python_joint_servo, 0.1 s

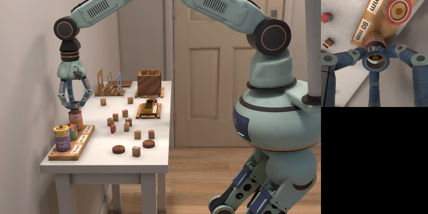R joints 6 48 63 1 61 4, 622 -63 118, 0 0 -100, 98 -17 0, 38, tips 0 -24 146, 24 14 146, -25 14 147. Torso joints 265. Camera 489 1165 501, -12 -94 -32, -99 14 -2
arm.servo_j([0.098, 0.838, 1.095, 0.013, 1.060, 0.073])
arm.gripper.move(0.038)
arm.move_thumb(0.000, -0.024, 0.146)
arm.move_index(0.024, 0.014, 0.146)
arm.move_middle(-0.025, 0.014, 0.147)
torso.move(0.265)

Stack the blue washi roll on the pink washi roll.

arm.servo_j([0.097, 0.853, 1.099, 0.013, 1.040, 0.073])
arm.gripper.move(0.023)
arm.move_thumb(0.000, -0.011, 0.140)
arm.move_index(0.002, 0.005, 0.136)
arm.move_middle(-0.003, 0.003, 0.137)
